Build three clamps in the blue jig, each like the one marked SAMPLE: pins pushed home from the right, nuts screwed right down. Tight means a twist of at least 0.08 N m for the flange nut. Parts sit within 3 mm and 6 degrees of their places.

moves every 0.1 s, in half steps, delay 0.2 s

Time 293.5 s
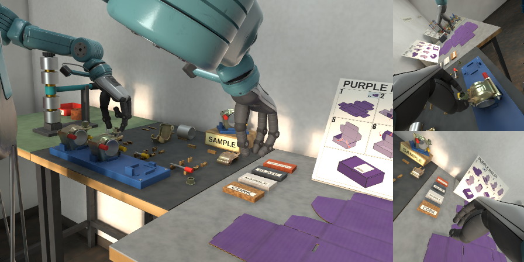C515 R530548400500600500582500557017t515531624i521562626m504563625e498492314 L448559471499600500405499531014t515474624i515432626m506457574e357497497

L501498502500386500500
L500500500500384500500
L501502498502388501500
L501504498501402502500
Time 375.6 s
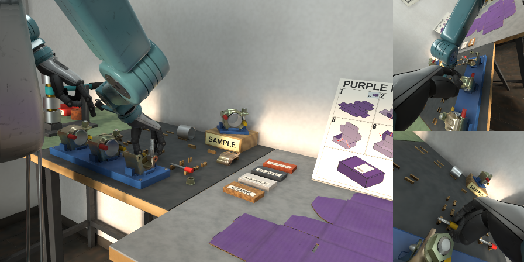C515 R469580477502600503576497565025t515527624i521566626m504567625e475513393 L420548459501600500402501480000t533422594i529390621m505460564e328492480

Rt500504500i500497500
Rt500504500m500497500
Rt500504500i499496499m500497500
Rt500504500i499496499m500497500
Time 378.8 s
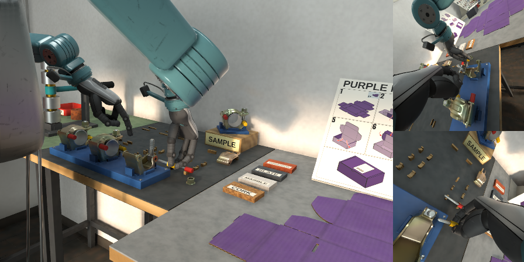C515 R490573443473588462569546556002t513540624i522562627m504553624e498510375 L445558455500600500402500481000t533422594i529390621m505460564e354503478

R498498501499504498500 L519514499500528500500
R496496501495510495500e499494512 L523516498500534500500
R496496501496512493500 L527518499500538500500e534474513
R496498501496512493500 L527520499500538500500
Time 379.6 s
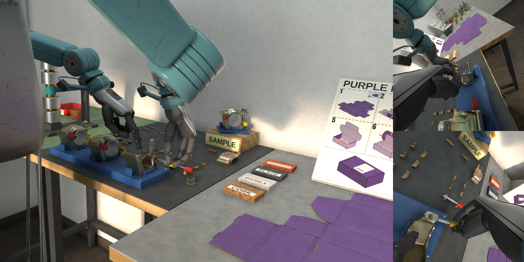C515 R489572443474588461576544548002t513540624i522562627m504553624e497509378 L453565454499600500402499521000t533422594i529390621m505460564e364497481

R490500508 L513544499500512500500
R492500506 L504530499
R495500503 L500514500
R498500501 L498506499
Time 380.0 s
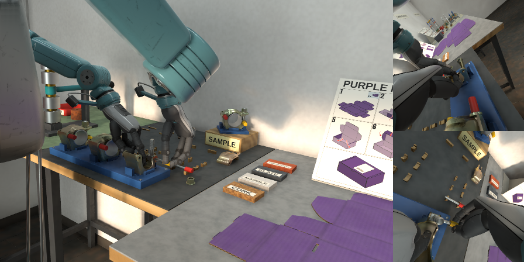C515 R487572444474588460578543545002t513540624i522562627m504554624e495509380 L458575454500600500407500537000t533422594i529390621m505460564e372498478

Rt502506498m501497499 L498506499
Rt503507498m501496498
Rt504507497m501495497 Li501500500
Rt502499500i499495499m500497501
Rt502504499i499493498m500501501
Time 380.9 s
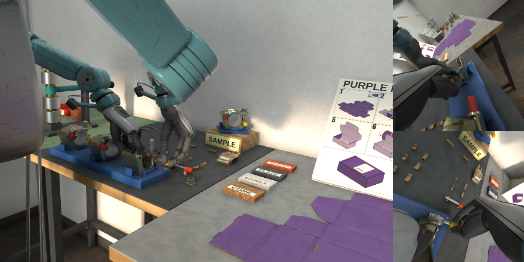C515 R487572444475588460578543545003t513539624i521561626m504553625e495509381 L458576454501600499407501537000t533422594i529390621m505460564e372499477

R493502513i499489496m500498499
R486500513t503510497
R480498513
R478498515
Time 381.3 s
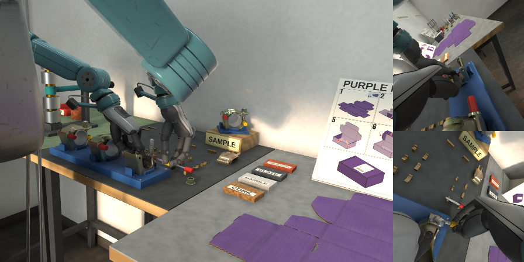C515 R487572445475588460578543545002t512541624i521561627m504554625e494509382 L458576454501600499407501537000t533422594i529390621m505460564e372499477

R480498513
R482498512 Li500501500
R485500509
R488500507
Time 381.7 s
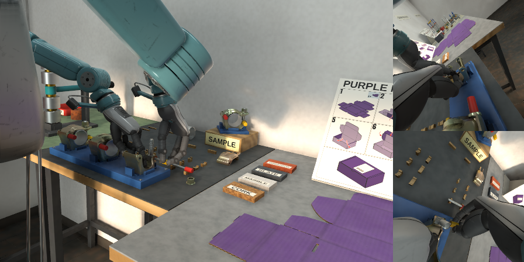C515 R485572447475588460579543545002t512541624i521561626m504554625e492509383 L458576454501600499407501537000t533422594i529390621m505460564e372499477

hold
Rt505510497
hold
R490498506
R486494507
R481492510
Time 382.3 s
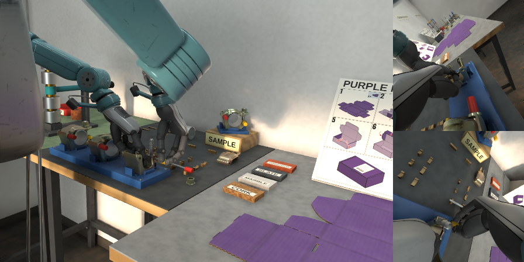C515 R484572447475588460578543545002t512541624i521561626m504554625e492509384 L459576454501600499407501537000t533422594i529390621m505460564e372499477

R476494512
R471496515 Li500502501
R470496519
R470496519
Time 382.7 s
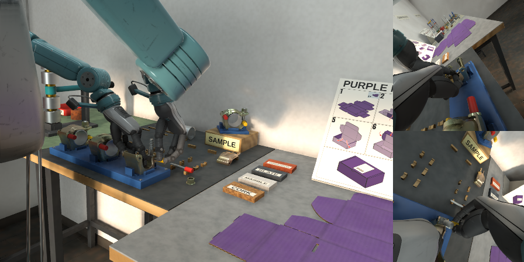C515 R482571448475588460579543545002t512541624i521562626m504554625e491509385 L459576454501600499407501537000t533422594i529390621m505460564e372499477

R477496517
R480496513
R487498509
R493500504 Li500500501
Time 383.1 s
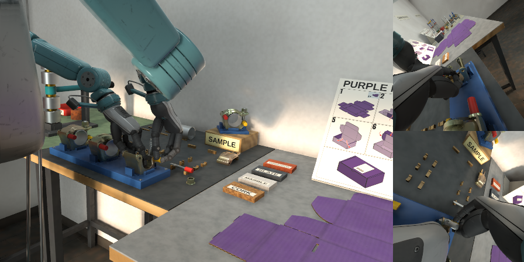C515 R480571449475588460579542544002t512542624i521563627m503556626e489509387 L459576454501600499407501537000t533422594i529391621m505460564e372499477

R497500503
R499500502
Li500499500
R498500501 Li500501500
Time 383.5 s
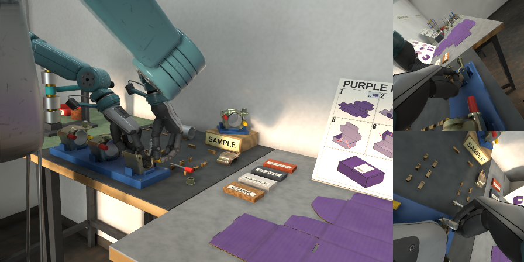C515 R481571449475588460579543545002t513542624i521563627m503556626e490509386 L458576454501600499407501537000t533422594i529390622m505460564e372499477

hold
hold
Rt501505498i500494498m500498499 Li500500499
Rt499500500i499500500m500501500 Li500501500
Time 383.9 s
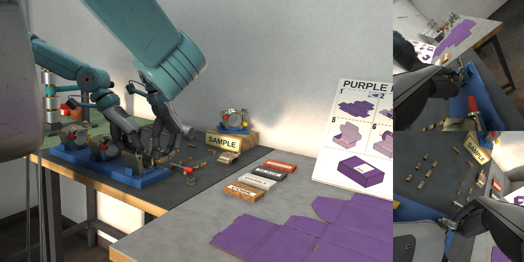C515 R481571449475588460578543545002t513542624i522562626m504555625e490509385 L458576454501600499407501537000t533422594i529390621m505460564e372499477

Rt500499500i500501500 Li500502500
Rt500498500i500502500m500502500
Rt501498500i500502500m500502500
Rt501497500i500502500m500503500 Li500503501
Rt501492500i499504499m501506499
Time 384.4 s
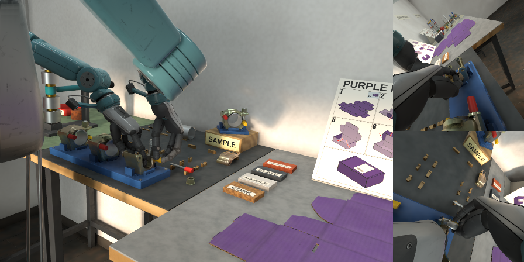C515 R481571449475588460578543545006t513540624i522565627m503557626e490509385 L458576454501600499407501537000t533422594i529389621m505460564e372499477

Rt501492500i500502499m501506499
Rt501494500i500499499m501505499 Li500504502
Ri500496500
R507494496t501499500i500495499 L496498501
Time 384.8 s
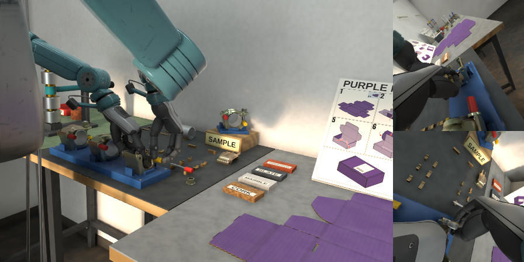C515 R481571449475588460578543545014t514535624i521567626m504562625e490509385 L458576454501600499407501537000t533422594i529390621m505460564e372499477

R522482485i500497500 L496488501
R530460479m500498501 L495470503
R530434481 L495448505i499500500
R527422499512490495500e542474480 L490436508i500498499e483462525
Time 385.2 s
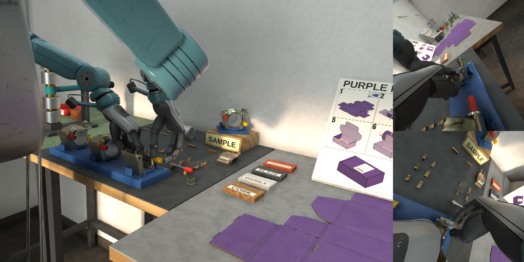C515 R482569448475588460578543545018t515531624i521563625m504565625e492509384 L458575454500600500407500537000t533422594i529392622m505460564e372499478

R529426524530476487500m500499500 L487430509i500497499
R531442541542466482500 L490436508
R528458551549460480500 L493450504
R523474547544464482500 L495470503
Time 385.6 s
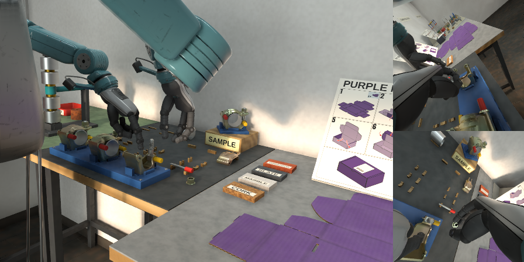C515 R489555448481593468576534556017t515531624i521563626m504563626e500504379 L456563455500600500407500537000t533422594i528391622m505460564e368492482

R518484536535474486500
R511490521521484491500
R504496509509492496500 L500500500
hold
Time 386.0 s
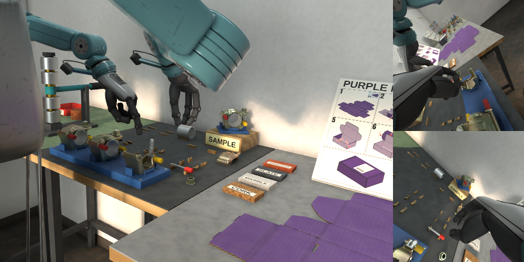C515 R495548458498600496561504579017t515531624i521563626m504563626e505503372 L455555456500600500407500537000t533422594i529390621m505460564e366489484

hold
hold
B501500497
B502502488
B505504476
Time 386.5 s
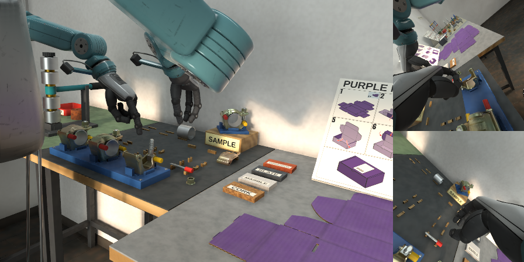C515 R495548460500600500558500581017t515531624i521563626m504563626e506503371 L455555456500600500407500537000t533422594i529390621m505460564e366488484

B508505464
B510506454
B512508445
B514509437
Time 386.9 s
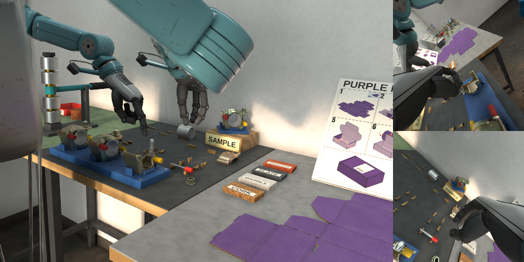C515 R500548456500600500563500578017t515531624i521563626m504563626e506503365 L459555454500600500409500542000t533422594i529390621m505460564e374489489

B515510430
B516510427
B516510426
B516510426
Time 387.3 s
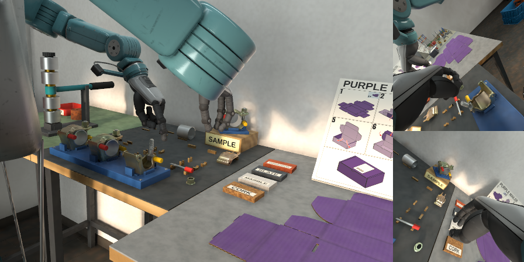C515 R514548443500600500576500565017t515531624i521563626m504563626e503503351 L474555448500600500418500557000t533422594i529390621m505460564e398489497

B516510429
B515509434
B513508440
B511507448
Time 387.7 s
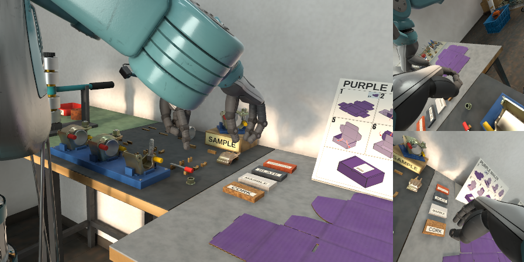C515 R529548419500600500590500544017t515531624i521563626m504563626e497503336 L492555435500600500435500576000t533422594i529390621m505460564e427488502

B509506459
R500500500 B506504470
B504502482
B501501493
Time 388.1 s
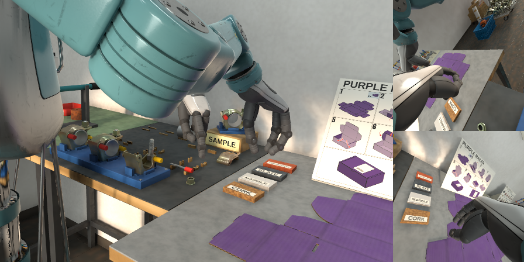C515 R536548404500600500595500530017t515531624i521563626m504563626e490503325 L501555425500600500448500585000t533422594i529390621m505460564e449488501

hold
hold
hold
hold
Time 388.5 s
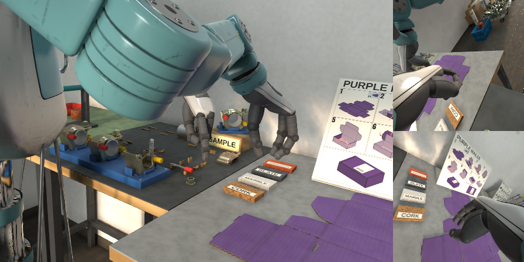C515 R537548399500600500597500525017t515531624i521563626m504563626e488503323 L504555422500600500452500588000t533422594i529390621m505460564e453488500

Lt500500501
Lt500508510i498501501m500500501
Lt497529524i493502501m500499504
Lt490564531i489503502m501498507
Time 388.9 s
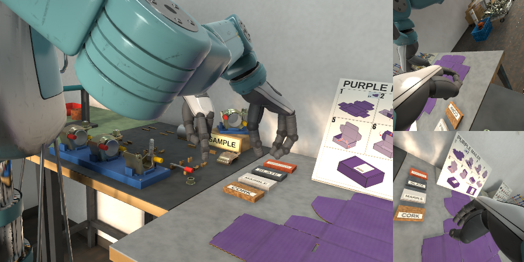C515 R537548399500600500597500525017t515531624i521563626m504563626e489503323 L503555422500600500452500587000t533422594i529390621m505460564e453489500

Lt485575521i490503502
Lt486558507i493503501m501498505
Lt490536496m500498504
hold
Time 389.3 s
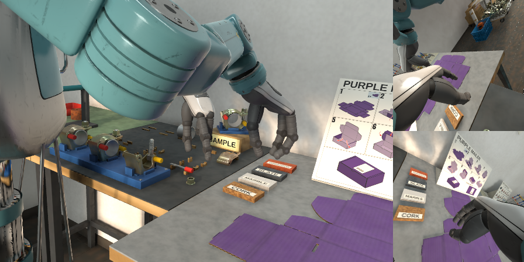C515 R537548399500600500597500525017t515531624i521563626m504563626e489503323 L503555422500600500452500587022t528462624i520391623m506459569e453489500

Lm500499502
hold
hold
L497502526501498498500t500496501i500505501
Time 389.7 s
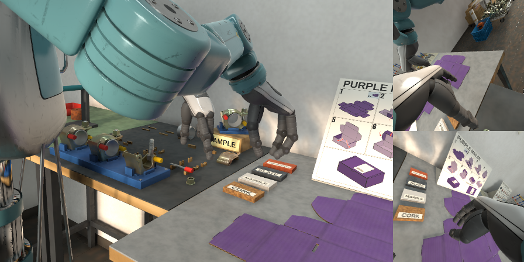C515 R537548399500600500597500525017t515531624i521563626m504563626e489503323 L503555422500600500452500587071t515511623i515394624m506457574e453489500

L496506557502494499500t500489501i500513502
L494508585502490499500t500485501i500517498
L493510599503488497500t500487497i500514494
L491510607503488497500t500489491i500507495
